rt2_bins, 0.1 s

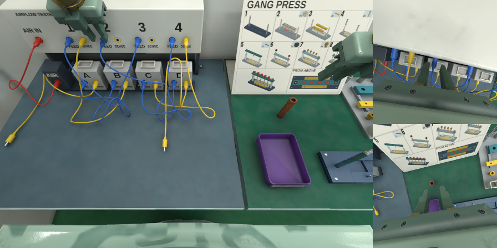R 467 -340 211, 35 0 -94, 0 -100 0, 26. L 630 253 204, 35 0 -94, 1 -100 0, 26. Base. Head 0 59. Camera 155 0 507, 51 0 -86, 0 -100 0

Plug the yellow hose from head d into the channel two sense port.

0 128 128 128 128 128 128 195 121 129 131 128 129 142 195 128 128 128 128 128
